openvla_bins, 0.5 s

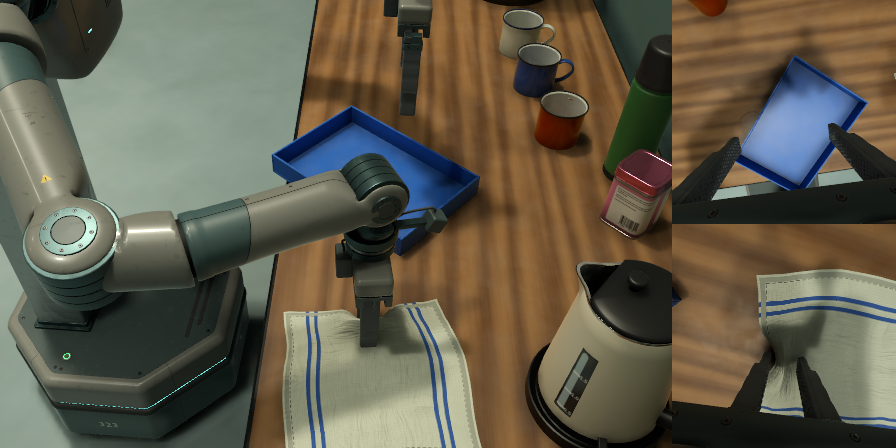R 45 148 1001, 0 73 69, 6 68 -73, 37. L 117 -230 1122, 0 71 71, -8 70 -71, 128. Camera 1624, 0 -71 -70

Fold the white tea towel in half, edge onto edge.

129 137 119 119 130 128 25 128 128 128 128 128 128 255
